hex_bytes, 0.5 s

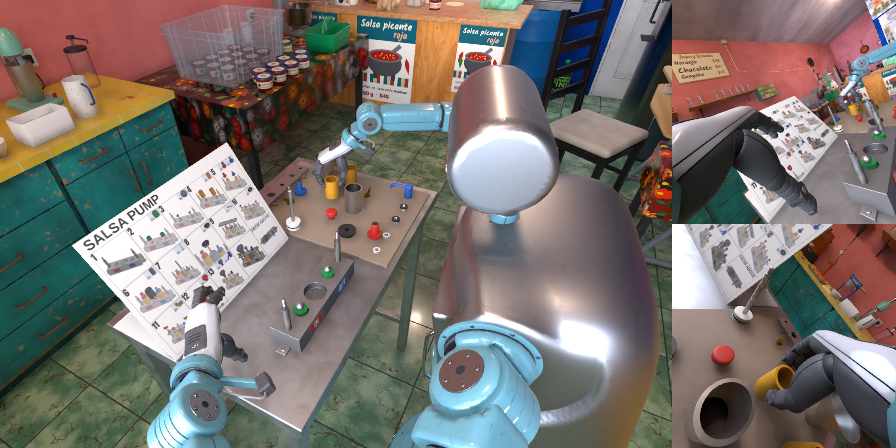R -31 657 993, 0 100 0, -100 0 5, 33, tips 15 24 124, 21 71 125, 4 72 125. L -197 555 416, 9 77 64, 40 56 -73, 96, tips 15 12 123, 21 -106 124, 4 -106 125. Base. Camera 730, -2 63 77, 100 3 0

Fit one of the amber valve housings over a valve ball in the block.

D3387B5C9800800800D0B800800800800800800800800800800800800800800800000800800800800800800800800800800800800
